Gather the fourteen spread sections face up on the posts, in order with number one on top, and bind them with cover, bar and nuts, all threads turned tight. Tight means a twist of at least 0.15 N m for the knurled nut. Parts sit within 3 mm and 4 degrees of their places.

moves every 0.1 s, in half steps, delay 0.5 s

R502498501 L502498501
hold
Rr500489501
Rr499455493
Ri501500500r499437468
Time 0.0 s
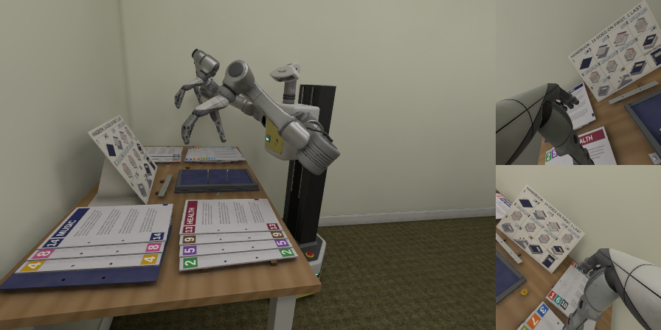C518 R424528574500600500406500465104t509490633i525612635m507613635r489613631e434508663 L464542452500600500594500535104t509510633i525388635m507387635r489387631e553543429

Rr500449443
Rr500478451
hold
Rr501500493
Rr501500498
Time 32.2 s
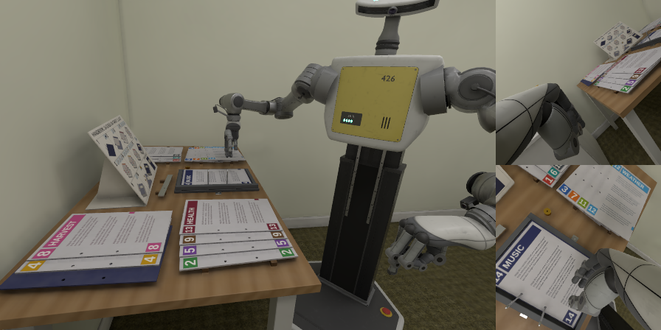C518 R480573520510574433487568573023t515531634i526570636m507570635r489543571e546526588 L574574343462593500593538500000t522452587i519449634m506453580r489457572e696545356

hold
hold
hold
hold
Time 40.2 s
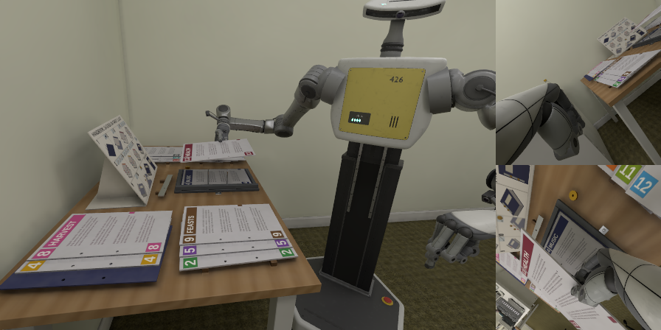C518 R468563533518499402491600497000t518548633i524563634m509561634r488546560e548546581 L591574348463593497592537508000t522452587i519449634m506453580r489457572e716545375

R502508504500500500500t498534480
Rt498534480
Rt498534480
Rt498534480
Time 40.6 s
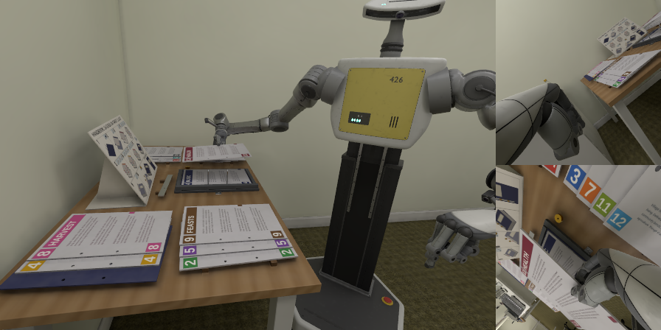C518 R464573551519493402490599491000t518548633i524563634m509561634r488546560e541542582 L591574348463593497592537508000t522452587i519449634m506453580r489457572e716545375

R503498500t498534480
Rt498534480
R503498500t498534480
Rt498534480
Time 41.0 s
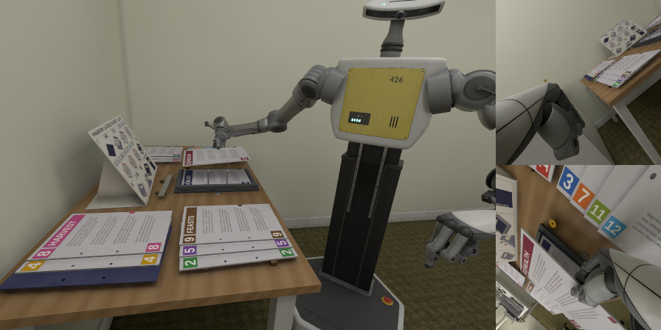C518 R464577553520493402490599491000t518548633i523563634m509561634r488546560e539542582 L591574348463593497592537508000t522452587i519449634m506453580r489457572e716545375

Rt498534480
Rt498534480i499483492
R505496491500500503500t498534480
R505496484502500507500t498534480
R506496479503500510500t498534480i498484493
R506494479503502510500t498534480m497485492
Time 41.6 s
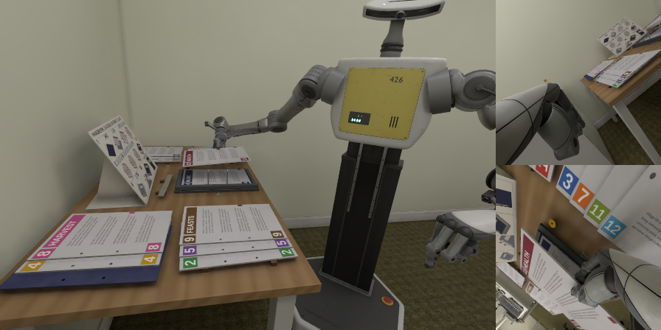C518 R464577553519493402490599491000t518548633i523563634m509561634r488546560e539542582 L591574348463593497592537508000t522452587i519449634m506453580r489457572e716545375

R506494479504502508500t498534480
R506496482504500508500t498534480
R505496491t498534480
Rt498534480
